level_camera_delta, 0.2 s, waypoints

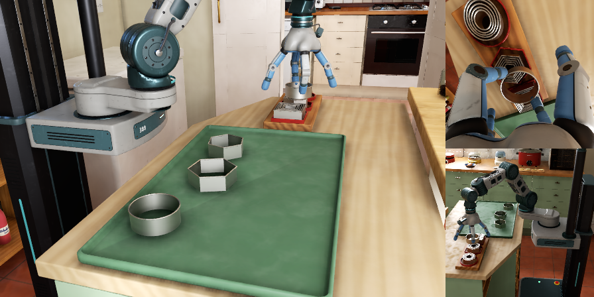R 211 280 1158, 0 100 0, 4 0 -100, 72, tips 0 -45 157, 98 0 156, 0 46 158, -97 0 156. Base. Camera 383, -1 38 93, 100 3 0

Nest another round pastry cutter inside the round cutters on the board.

R515500563500499499486t500508498i500500500m500486497r500500500 B500500500
